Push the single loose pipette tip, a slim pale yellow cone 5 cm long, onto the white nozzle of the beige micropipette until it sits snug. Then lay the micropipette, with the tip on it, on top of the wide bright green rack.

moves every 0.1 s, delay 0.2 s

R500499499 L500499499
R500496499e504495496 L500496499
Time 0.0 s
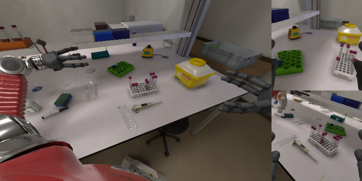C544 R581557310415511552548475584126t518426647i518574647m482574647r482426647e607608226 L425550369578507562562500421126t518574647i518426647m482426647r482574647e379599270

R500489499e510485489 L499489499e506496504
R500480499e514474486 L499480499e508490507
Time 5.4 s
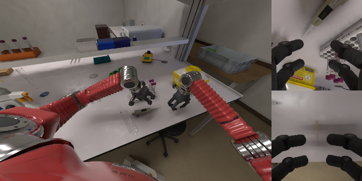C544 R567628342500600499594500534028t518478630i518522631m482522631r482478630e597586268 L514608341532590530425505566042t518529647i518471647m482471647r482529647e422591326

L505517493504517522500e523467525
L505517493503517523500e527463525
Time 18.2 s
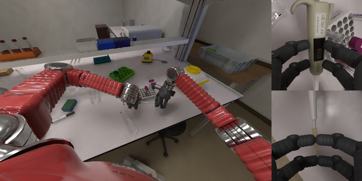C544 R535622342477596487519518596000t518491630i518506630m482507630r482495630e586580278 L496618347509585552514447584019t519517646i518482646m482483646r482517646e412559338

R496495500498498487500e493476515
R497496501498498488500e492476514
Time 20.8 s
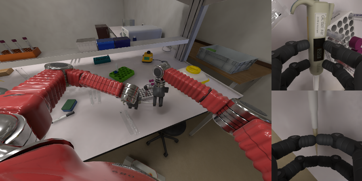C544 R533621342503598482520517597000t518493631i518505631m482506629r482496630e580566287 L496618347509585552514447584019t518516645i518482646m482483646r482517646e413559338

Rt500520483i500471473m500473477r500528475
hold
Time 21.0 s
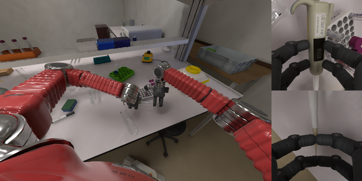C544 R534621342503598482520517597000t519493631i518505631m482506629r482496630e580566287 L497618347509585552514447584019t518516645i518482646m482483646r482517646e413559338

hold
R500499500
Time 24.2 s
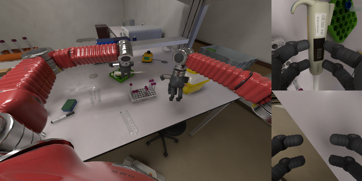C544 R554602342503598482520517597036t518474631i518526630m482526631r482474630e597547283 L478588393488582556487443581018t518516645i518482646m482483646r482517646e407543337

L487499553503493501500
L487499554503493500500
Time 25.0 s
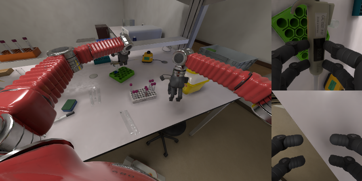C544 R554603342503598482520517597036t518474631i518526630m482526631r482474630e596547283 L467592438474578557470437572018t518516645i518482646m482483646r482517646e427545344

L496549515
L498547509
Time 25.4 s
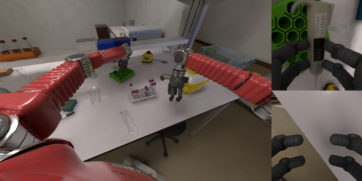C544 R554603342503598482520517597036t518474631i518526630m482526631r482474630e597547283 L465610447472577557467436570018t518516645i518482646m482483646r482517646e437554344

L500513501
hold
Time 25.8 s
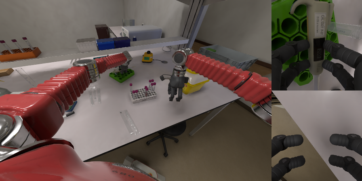C544 R554603342503598482520517597036t518474631i518526630m482526631r482474630e597547283 L464618448472577558467436569018t519516645i518482646m482483646r482517646e441558343

L499500499
L500506499
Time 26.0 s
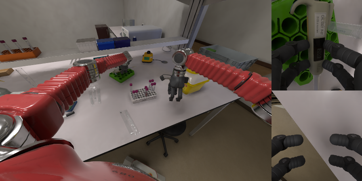C544 R554603342503598482520517597036t518474631i518526630m482526631r482474630e597547283 L465618448472577558467436569018t519516645i518482646m482483646r482517646e441558343

L500513499
L500516499
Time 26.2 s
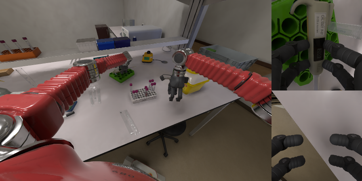C544 R554603342503598482520517597036t518474631i518526630m482526631r482474630e597547283 L464620448472577558467436569018t519516645i518482646m482483646r482517646e441558343

L500515499
L500511499
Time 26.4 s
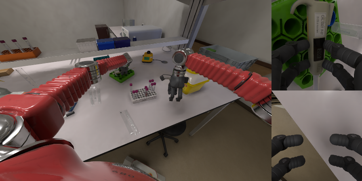C544 R554603342503598482520517597036t518474631i518526630m482526631r482474630e596547283 L465624448472577558467436569018t519516645i518482646m482483646r482517646e443560343

L500507499
hold
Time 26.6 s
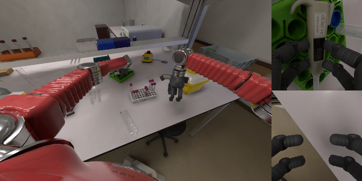C544 R554603342503598482520517597036t518474631i518526630m482526631r482474630e597547283 L465626448472577558467436569018t519516645i518482646m482483646r482517646e444561343

L499500499
hold
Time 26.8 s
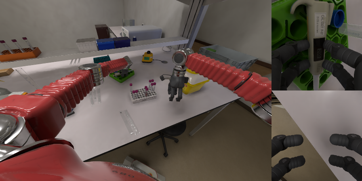C544 R554603342503598482520517597036t518474631i518526630m482526631r482474630e596547283 L465628448472577558467436569018t519516645i518482646m482483646r482517646e445562342

hold
Lt500474487i499537479m499536479r499464479
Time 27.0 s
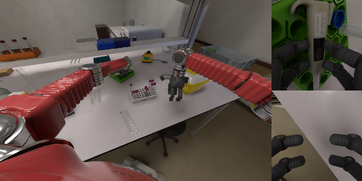C544 R554603342503598482520517597036t518474631i518526630m482526631r482474630e597547283 L464628448472577558467436569019t519516646i518482646m482483646r482517646e445562342

Lt500491497i500514495m500514495r500486495
Lt500501500i500500501m500500501r500500501
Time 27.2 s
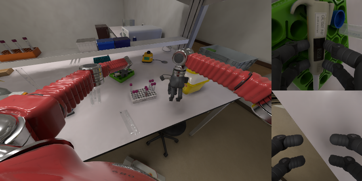C544 R554603342503598482520517597036t518474631i518526630m482526631r482474630e597547283 L464628448472577558467436569019t519517646i518482646m482483646r482517646e445562342

Li500499500m500499500r500501500
Lt500500499
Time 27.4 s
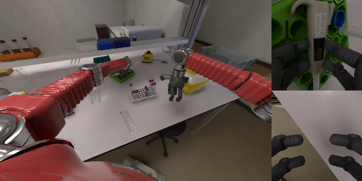C544 R554603342503598482520517597036t518474631i518526630m482526631r482474630e597547283 L465628448472577558467436569021t519518646i518481646m482481646r482518647e445562342

Lt500503500i500498499m500498499r500503499
Lt500506501i500495500m500495500r500506500
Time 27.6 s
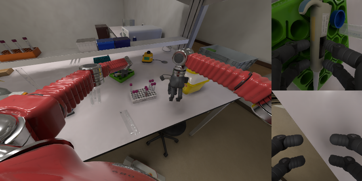C544 R554603342503598482520517597036t518474631i518526630m482526631r482474630e597547283 L465628448472577558467436569020t519518646i518481646m482482646r482518646e445562342

Lm500495501
Lt500504501i500496501m500496501r500504501
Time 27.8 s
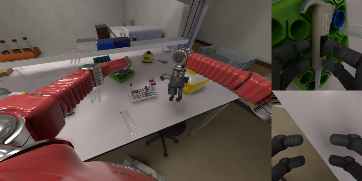C544 R554603342503598482520517597036t518474631i518526630m482526631r482474630e597547283 L465628448472577558467436569025t519520646i518479646m482480646r482520646e445562342

hold
L500497498t500502500i500498500m500498500r500502500
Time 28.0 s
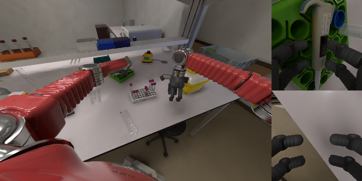C544 R554603342503598482520517597036t518474631i518526630m482526631r482474630e597547283 L465628448472577558467436569031t519523646i518477646m482477646r482523646e445562342

L502489493t500505500i500494500m500494500r500505500e485492501
L503479486500501499500t500508500i500491500m500491500r500508500e472487504
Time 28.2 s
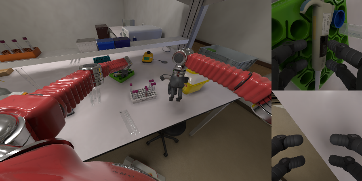C544 R554603342503598482520517597036t518474631i518526630m482526631r482474630e597547283 L465628448472577558467436569032t519524647i518476646m482476647r482524647e445562342

R499498499 L502466479498502496500t500508500i500491500m500491500r500509500e458481501
L501458475497503494500
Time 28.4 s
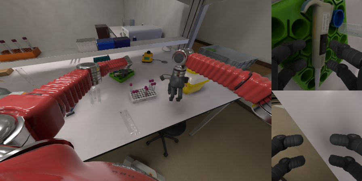C544 R554602342503598482520517597036t518474631i518526630m482526631r482474630e596547283 L465625446472577558467436569038t519527647i518473646m482473647r482526647e443561343

L499455476497504493500
L498460478497504493500
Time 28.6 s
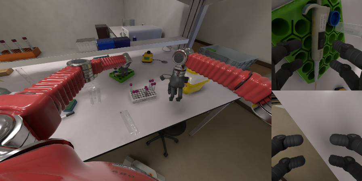C544 R554602342503598482520517597036t518474631i518526630m482526631r482474630e596547283 L466618442476578557466438571049t519532647i518468646m482468647r482532647e434557343

L497466483497504493500
L498474487497503495500
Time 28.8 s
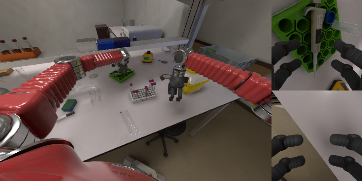C544 R554602342503598482520517597036t518474631i518526630m482526631r482474630e596547283 L466609437482580557466441573052t519534647i518466646m482466647r482534647e425553342

L499485493
L500493497
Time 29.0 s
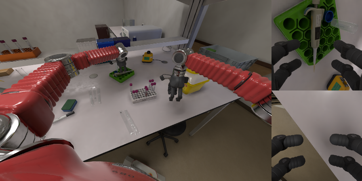C544 R554602342503598482520517597036t518474631i518526630m482526631r482474630e597547283 L465602433488582555465444575052t519534647i518466646m482466647r482534647e417549341

L500498499
hold
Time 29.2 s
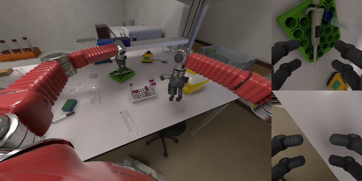C544 R554602342503598482520517597036t518474631i518526630m482526631r482474630e596547283 L465601432488583555465445576052t519534647i518466646m482466647r482534647e416549341

hold
hold
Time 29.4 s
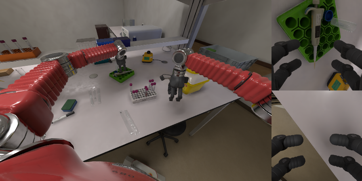C544 R554603342503598482520517597036t518474631i518526630m482526631r482474630e596547283 L465601432488583555465445576052t519534647i518466646m482466647r482534647e416549340

hold
hold
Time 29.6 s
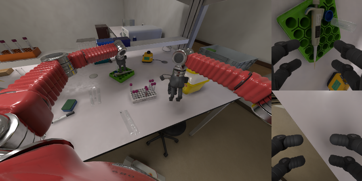C544 R554602342503598482520517597036t518474631i518526630m482526631r482474630e596547283 L465601432488583555465445576052t519534647i518466646m482466647r482534647e416549341

hold
L499498499
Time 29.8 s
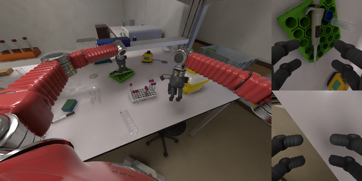C544 R554602342503598482520517597036t518474631i518526630m482526631r482474630e596547283 L465601432488583555465445576052t519534647i518466646m482466647r482534647e416549340

hold
hold
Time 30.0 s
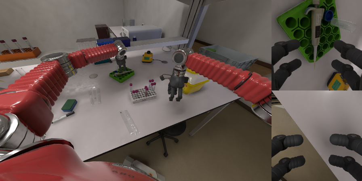C544 R554602342503598482520517597036t518474631i518526630m482526631r482474630e596547283 L465601432488583555465445576052t519534647i518466646m482466647r482534647e416549341

hold
hold
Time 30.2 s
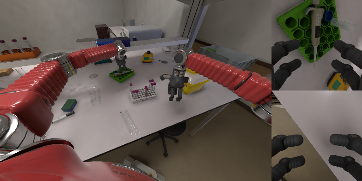C544 R554602342503598482520517597036t518474631i518526630m482526631r482474630e596547283 L465601432488583555465445576052t519534647i518466646m482466647r482534647e416549340

hold
hold
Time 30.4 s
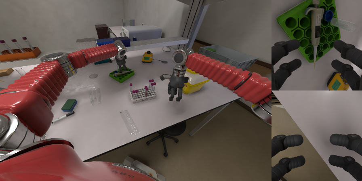C544 R554602342503598482520517597036t518474631i518526630m482526631r482474630e596547283 L465601432488583555465445576052t519534647i518466646m482466647r482534647e416549340

hold
hold
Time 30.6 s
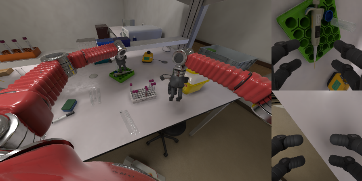C544 R554602342503598482520517597036t518474631i518526630m482526631r482474630e596547283 L465601432488583555465445576052t519534647i518466646m482466647r482534647e416549340

done
